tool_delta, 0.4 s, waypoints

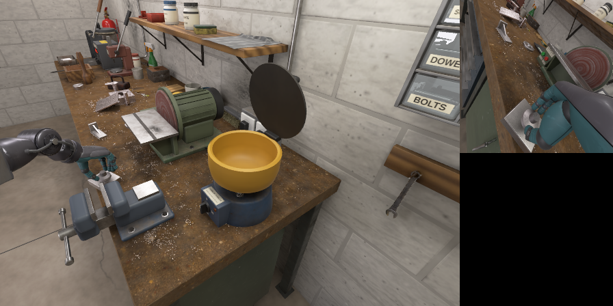R -419 500 589, 9 100 4, 30 -7 95, 32, tips 15 24 122, 21 71 123, 4 71 123, -12 71 120, -27 73 108. Camera 546, 1 57 82, 100 -2 0

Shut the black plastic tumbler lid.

R489506458497499502501t500499500i500501500m500501500r500499500l500500500
